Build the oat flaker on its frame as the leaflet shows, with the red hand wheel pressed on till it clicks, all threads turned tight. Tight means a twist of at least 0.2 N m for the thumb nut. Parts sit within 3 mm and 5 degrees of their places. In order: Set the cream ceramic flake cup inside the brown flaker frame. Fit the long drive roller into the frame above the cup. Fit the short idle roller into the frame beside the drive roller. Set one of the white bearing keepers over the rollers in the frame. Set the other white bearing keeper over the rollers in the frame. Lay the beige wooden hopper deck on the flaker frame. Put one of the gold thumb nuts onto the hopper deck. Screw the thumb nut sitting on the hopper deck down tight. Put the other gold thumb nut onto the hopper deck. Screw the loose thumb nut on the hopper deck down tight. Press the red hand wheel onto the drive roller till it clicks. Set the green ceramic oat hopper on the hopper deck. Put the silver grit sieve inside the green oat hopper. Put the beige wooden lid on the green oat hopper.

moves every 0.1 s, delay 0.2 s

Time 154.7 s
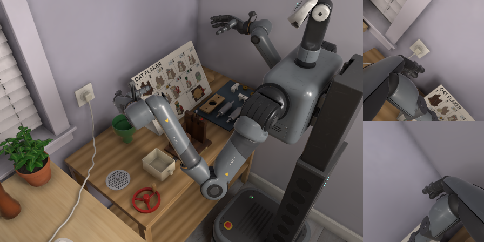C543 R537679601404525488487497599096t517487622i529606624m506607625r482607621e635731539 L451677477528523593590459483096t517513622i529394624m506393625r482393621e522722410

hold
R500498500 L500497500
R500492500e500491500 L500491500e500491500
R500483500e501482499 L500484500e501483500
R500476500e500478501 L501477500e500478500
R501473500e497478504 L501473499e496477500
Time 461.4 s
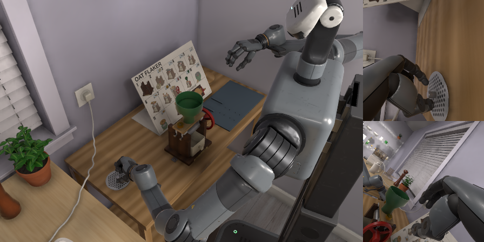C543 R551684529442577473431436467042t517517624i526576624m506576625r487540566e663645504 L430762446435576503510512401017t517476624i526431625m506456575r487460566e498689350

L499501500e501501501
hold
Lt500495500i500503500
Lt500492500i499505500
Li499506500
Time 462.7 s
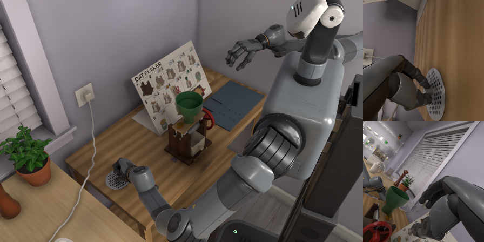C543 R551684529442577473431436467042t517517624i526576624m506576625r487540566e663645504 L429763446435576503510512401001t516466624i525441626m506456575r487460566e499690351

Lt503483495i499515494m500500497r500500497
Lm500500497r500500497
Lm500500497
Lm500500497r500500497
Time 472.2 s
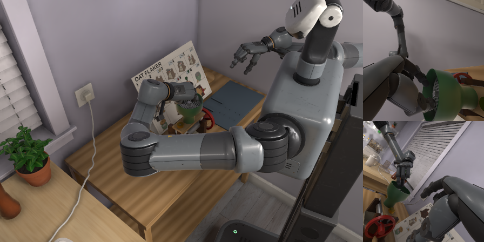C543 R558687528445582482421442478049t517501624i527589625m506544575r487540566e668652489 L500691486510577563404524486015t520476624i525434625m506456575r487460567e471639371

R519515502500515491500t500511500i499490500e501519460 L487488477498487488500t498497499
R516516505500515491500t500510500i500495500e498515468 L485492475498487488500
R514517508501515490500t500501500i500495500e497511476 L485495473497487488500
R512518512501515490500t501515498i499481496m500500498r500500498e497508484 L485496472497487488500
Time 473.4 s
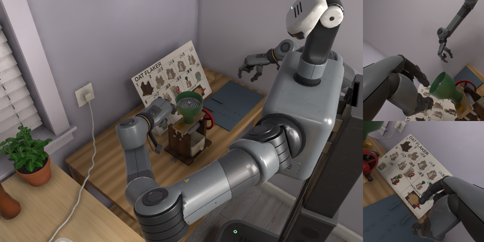C543 R569715552480598510409478536025t517517623i526575625m506544575r487540567e660677477 L481683450515577562450560437011t517473623i525434625m506456575r487460567e487635328

R481522542501509494500 L487500477498487489500
R479521542501509495500 L489500480498489490500
R477519542501508495500 L492500485498491492500
R476518542501506495500 L494501491499494494500
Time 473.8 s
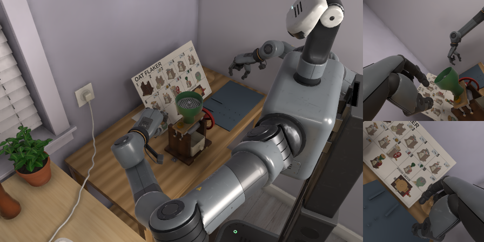C543 R562725571491599512414486549025t517517623i526575625m506544575r487540567e651681495 L475683439515577562473564428011t517473623i525434625m506456575r487460567e495631320

R474517542501506496500 L497501496499497497500
R473516541501505497500 L499500499
R472514541501505497500
R470513540501504497500 L500500499
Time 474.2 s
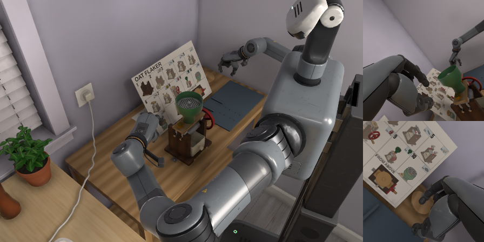C543 R551733589498599513418491557025t517517623i526575625m506544575r487540567e636685511 L474683437516577562481564425011t517473623i525434625m506456575r487460567e497630318

R469512540501503497500
R470512539501503498500
R471510537501503498500
R473509533
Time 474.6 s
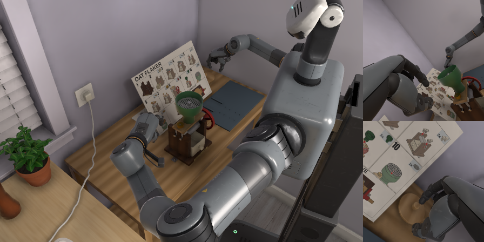C543 R538739607502599513421494561025t517517623i526575625m506544575r487540567e616686523 L474683437516577562481564425011t517473623i525434625m506456575r487460567e497630318

R479506526501501499500
R486505517
R494502509
R499500502501500500500
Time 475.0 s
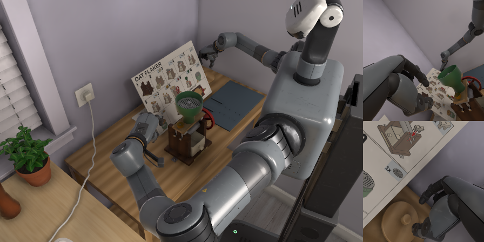C543 R529742618504599513423495563025t517517623i526575625m506544575r487540567e600683530 L474684437516577562481564425011t517473623i525434625m506456575r487460567e497630318

hold
hold
hold
R499500500
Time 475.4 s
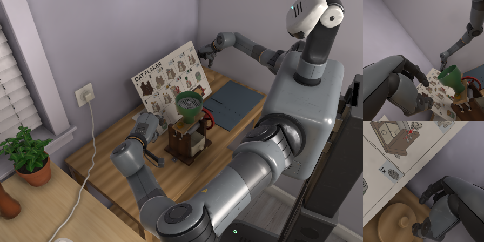C543 R529742619505599514423495563025t517517623i526575625m506544575r487540567e599682530 L474683437516577562481564425011t517473623i525434625m506456575r487460567e497630318

R500506501
R500516501
R501525502
R501528503
R501527503501500500500
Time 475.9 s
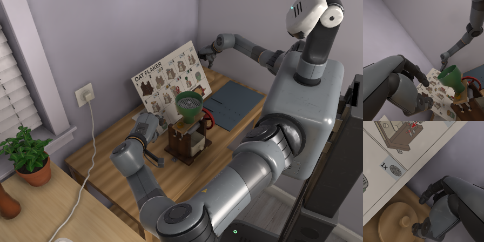C543 R529747619505599514423495563025t517517623i526575625m506544575r487540567e596683529 L474683437516577562481564425011t517473623i525434625m506456575r487460567e497630318

R501523503
R501519503
R501513502
R500508501
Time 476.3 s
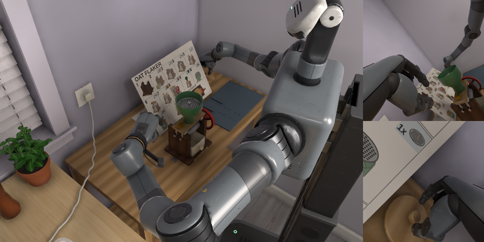C543 R529758620505599515423494563025t517517623i526575625m506544575r487540567e589683529 L474683437516577562481564425011t517473623i525434625m506456575r487460567e497630318

hold
R500500500
hold
Rt500506500i499495500
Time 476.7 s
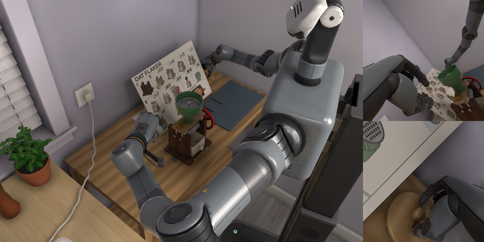C543 R529760621505599515423494563025t517517623i526575625m506544575r487540567e586682530 L474684437516577562481564425011t517473623i525434625m506456575r487460567e497630318

Rt500511500i499490500
Rt500512500i499489500
Rt500510500i499489500
Rt500498500i500500499
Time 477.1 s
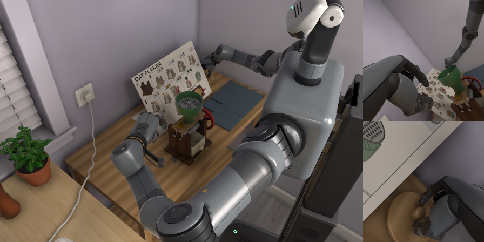C543 R529761621505599515423494563015t517525623i525568625m506544575r487540567e587682530 L474683437516577562481564425011t517473623i525434625m506456575r487460567e497630318

Rt501504498i499494497m500500498r500500498
Rt502512496i499488495m500500497r500500497
Rt502517495i499485495m500500497
Rt502517495i499484495m500500497r500500497
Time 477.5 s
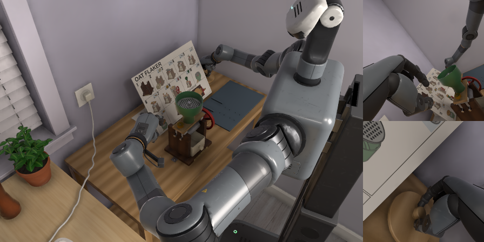C543 R529761621505599515423494563010t516527623i525564624m506544574r487540566e587682530 L474683437516577562481564425011t517473623i525434625m506456575r487460567e497630318

Rm500500497r500500497
Rt504517496m500500497r500500497
Rm500500497r500500497
hold
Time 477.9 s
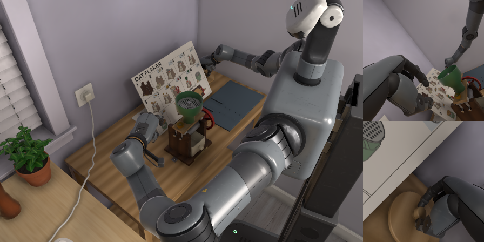C543 R529760621505599515423494563009t515528623i525562624m506544570r487541562e587682530 L474683437516577562481564425011t517473623i525434625m506456575r487460567e497630318

Rt504517495m500500497r500501497
hold
Ri499484494m500500497r500501498
hold
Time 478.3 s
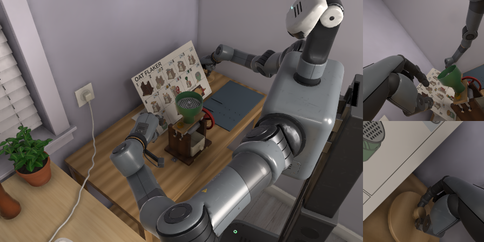C543 R529760621505599515423494563008t515528623i525563624m506544567r487541559e587682530 L474683437516577562481564425011t517473623i525434625m506456575r487460567e497630318

hold
R502490499501500501500m500501499r500501499
R504480499502499502500
R511477497506498505500
R516480494510496508500
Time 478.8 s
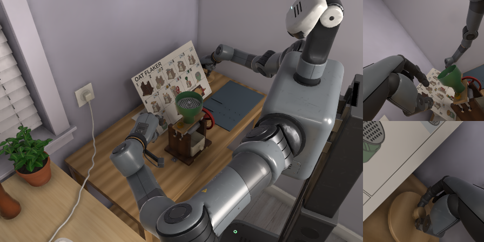C543 R530758621504599516423493563009t515528623i525563624m506545564r486542557e592684529 L473684437516577562481564425011t517473623i525434625m506456575r487460567e497630318

R519485493512495510500
R520489494513495511500
R520492494514495511500
R520492494514495511500
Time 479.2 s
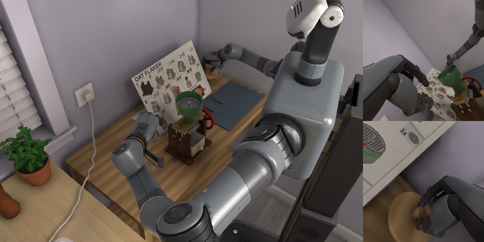C543 R536750619491595530421475556009t515528623i525563624m506545564r486543556e607692519 L474683437516577562481564425011t517473623i525434625m506456575r487460567e497630318

R521492494514495511500
R522491493514495511500t505517495
R519488489514495511500
R516484484514494510500
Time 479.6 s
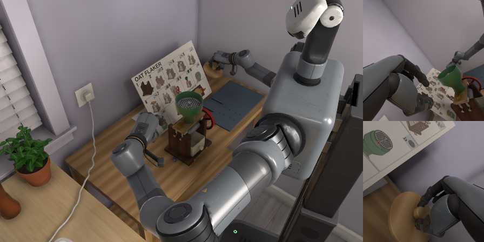C543 R544746617473584547423452542009t515528623i525563624m506545564r486543556e608702506 L474683437516577562481564425011t517473623i525434625m506456575r487460567e497630318

R511478476514492508500
R505472468512491507500
R499468463509491505500e509508469
R493466462507491502500e513505472
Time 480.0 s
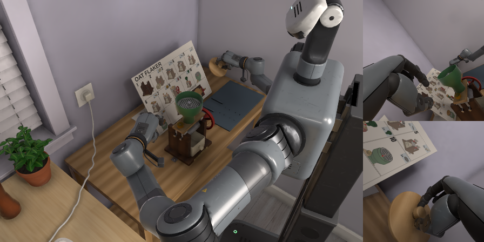C543 R550737609457568559428435522009t516528623i525563624m506545564r486543556e609707493 L474684437516577562481564425011t517473623i525434625m506456575r487460567e497630318

R488466462505492500500e526499479
R484467461503492498500
R483468461501492497500
R482468462500493497500
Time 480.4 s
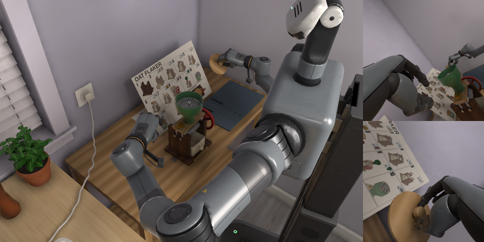C543 R546722592448561560427432507009t516528623i525563624m506545564r486543556e619707483 L474684437516577562481564425011t517473623i525434625m506456575r487460567e497630318

R480468462500494496500
R479468462500493495500
R480469462500493495500e524486507
R481469463500494496500
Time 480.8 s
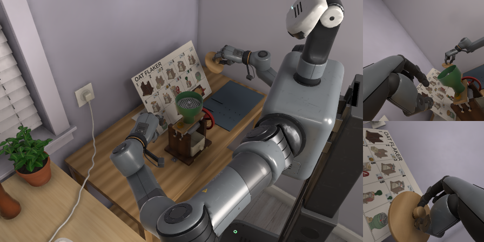C543 R538708576447564555423437499009t516528623i525563624m506545564r486543556e631702481 L474683437516577562481564425011t517473623i525434625m506456575r487460567e497630318

R481468463500494496500
R480468463499493495500
R480469462499492494500
R480470462499492494500
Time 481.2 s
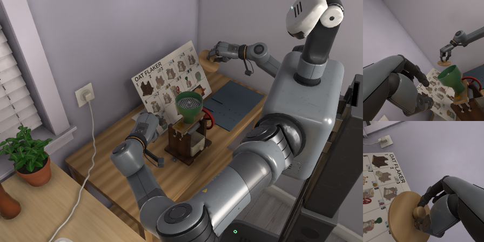C543 R529694559447568550419442492009t516528623i525563624m506545564r486543556e640696488 L474683437516577562481564425011t517473623i525434625m506456575r487460567e497630318

R480471461500491494500
R481472460500489493500
R481474459500487492500
R481477460500486491500
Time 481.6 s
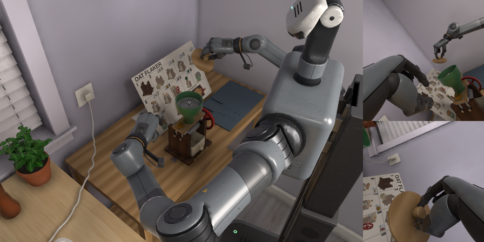C543 R520681542448573543415450481009t516528623i525563624m506545564r486543556e639691500 L474684437516577562481564425011t517473623i525434625m506456575r487460567e497630318

R483482463500484491500
R485486467499484491500
R487490471500484491500
R490494474500484492500
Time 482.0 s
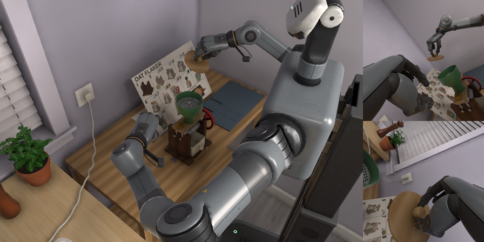C543 R513673525450580532416462462009t516528623i525563624m506545564r486543556e629685517 L474684437516577562481564425011t517473623i525434625m506456575r487460567e497630318

R491498476500483492500 L500500500
R492500479500483492500
R493503482500483492500
R494505483500484492500
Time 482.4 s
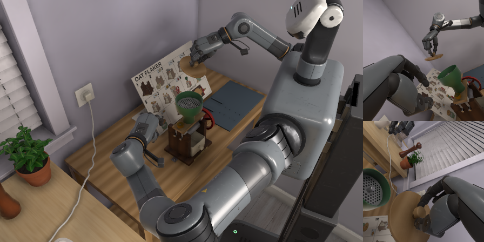C543 R508671513454586521423473442009t516528623i525563624m506545564r486543556e619679527 L474684437516577562481564425011t517473623i525434625m506456575r487460567e497630318

R495506484500484492500
R496507485500483492500
R496508486500483493500
R495508486500484493500
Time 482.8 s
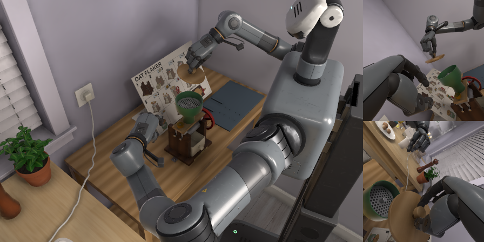C543 R506673505461592510437482424009t516528623i525563624m506545564r486543556e610676533 L474684437516577562481564425011t517473623i525434625m506456575r487460567e497630318

R495508486500484492500
R496508485500484492500
R496508485500484492500
R495508486501484492500
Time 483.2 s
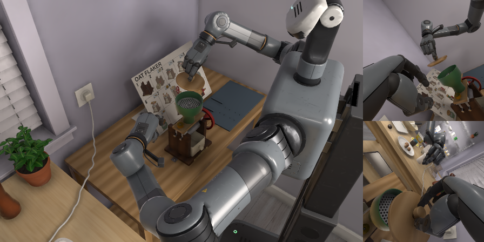C543 R504677499471596502456488411009t516528623i525563624m506545564r486543556e599674536 L474684437516577562481564425011t517473623i525434625m506456575r487460567e497630318

R495509486501485493500
R496511488500486494500
R498514492500491496500
R499515496500495498500
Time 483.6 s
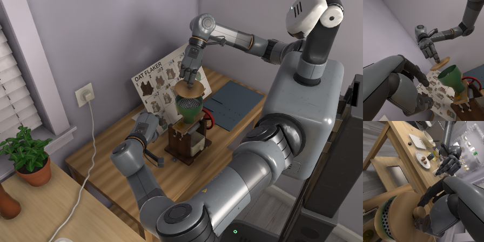C543 R502682493482598497477493403009t516528623i525563624m506545564r486543556e587673536 L474684437516577562481564425011t517473623i525434625m506456575r487460567e497630318

R501509498
Rt505518494
hold
hold
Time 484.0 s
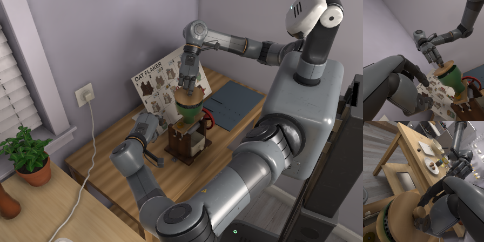C543 R502687491485599495484493401009t516528623i525563624m506545564r486543556e587674535 L474684437516577562481564425011t517473623i525434625m506456575r487460567e497630318

R499500500
hold
R500502500
R500506500499500500500
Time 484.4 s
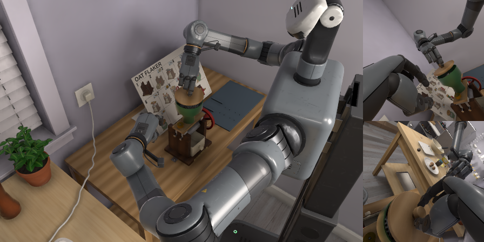C543 R502687491485599496484493402009t517529623i525563624m506545564r486543556e586674535 L474684437516577562481564425011t517473623i525434625m506456575r487460567e497630318

R500509500498500500500
R500508501
R501507501
R501507500
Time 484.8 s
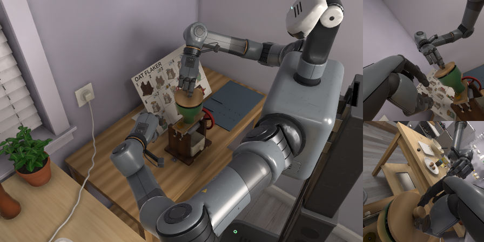C543 R502690491485599494484491402009t517529623i525563624m506545564r486543556e588675534 L474684437516577562481564425011t517473623i525434625m506456575r487460567e497630318

R500505499
hold
R500501500
hold
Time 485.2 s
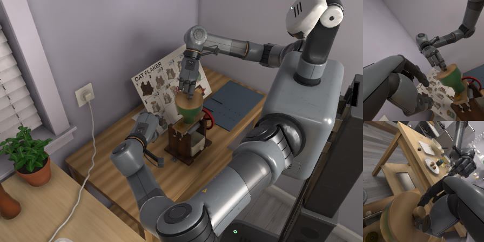C543 R502692491484599494484491402009t517529623i525563624m506545564r486543556e588676534 L474683437516577562481564425011t517473623i525434625m506456575r487460567e497630318

hold
Rt502509498i499492498
Rt500499500i500499500
Ri500501500
Rt500499500i500501500
Rt500498500i500502500
Rt500497500i500502500
Rt501493500i501507500m500499504r500499504
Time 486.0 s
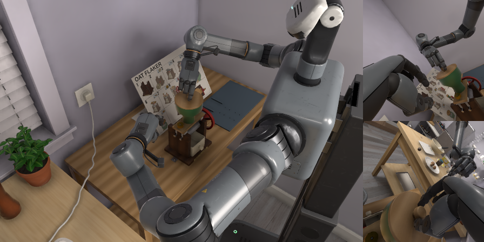C543 R502692491485599494484491402013t516526623i525565625m506545564r486543556e588676534 L474684437516577562481564425011t517473623i525434625m506456575r487460567e497630318

Rm500500506r500499505
Rm500500506r500499505
Rm500500506r500499505
Ri500501500m500499505r500499505
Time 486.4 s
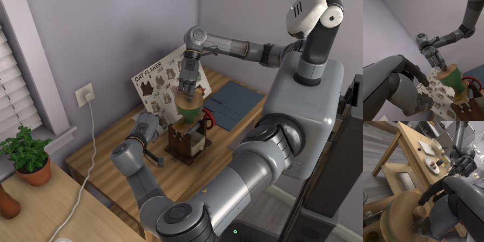C543 R502692491485599494484491402022t517520623i526572625m506545569r487542561e588676534 L474684437516577562481564425011t517473623i525434625m506456575r487460567e497630318

Rm500499504
Rm500500502
Rt500500501r500500501
hold
R502495501
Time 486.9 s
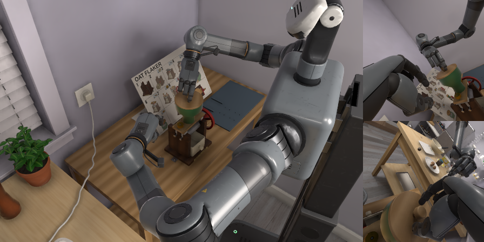C543 R502692491485599494484491402023t517519623i526573625m506544575r487541566e588676534 L474684437516577562481564425011t517473623i525434625m506456575r487460567e497630318

R505486502e500498501
R509478503
R513474503
R521474503
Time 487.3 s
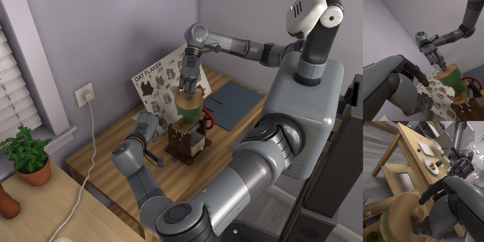C543 R504687492484599494484491402023t517519624i526573625m506544575r487541566e589675535 L474684437516577562481564425011t517473623i525434625m506456575r487460567e497630318

R531480503
R539486502
R544489502e538499498
R545491501e539501494
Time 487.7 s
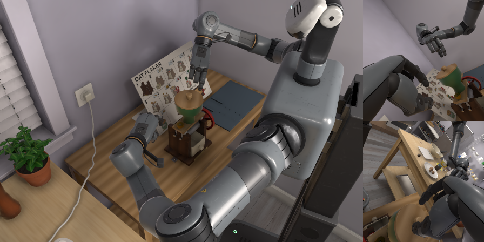C543 R516678493484599494484491402023t517519624i526573625m506544575r487541566e599671537 L473684437516577562481564425011t517473623i525434625m506456575r487460567e497630318

R542492501e536501492
R534493501
R524495500
R514497500
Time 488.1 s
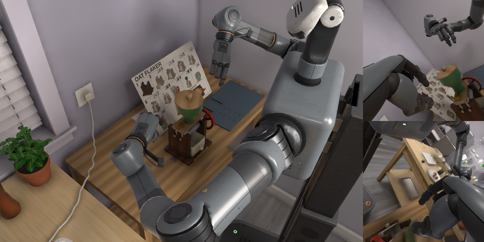C543 R534674493484598494484491402023t517519624i526573625m506544575r487541566e614672533 L474683437516577562481564425011t517473623i525434625m506456575r487460567e497630318

hold
hold
hold
hold
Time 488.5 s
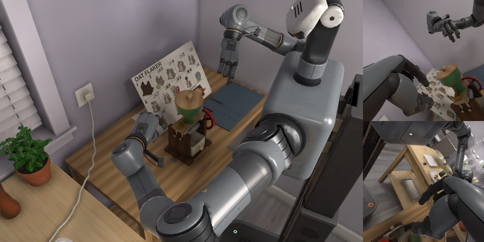C543 R538673493484599494484491402023t517519624i526573625m506544575r487541566e617672532 L474684437516577562481564425011t517473623i525434625m506456575r487460567e497630318

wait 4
R501500501
hold
hold
R500500499
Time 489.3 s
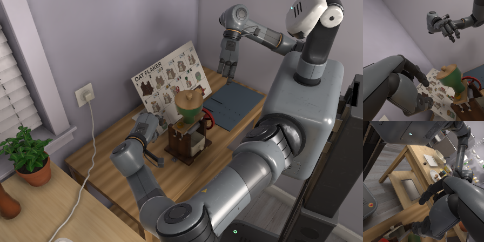C543 R538673494484599494484491402023t517519624i526573625m506544575r487541566e617672532 L474684437516577562481564425011t517473623i525434625m506456575r487460567e497630318

hold
hold
hold
hold
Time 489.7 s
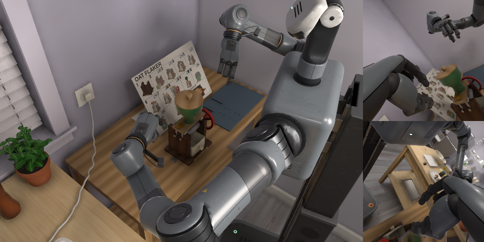C543 R538673493484599494484491402023t517519624i526573625m506544575r487541566e617672532 L474684437516577562481564425011t517473623i525434625m506456575r487460567e497630318

hold
hold
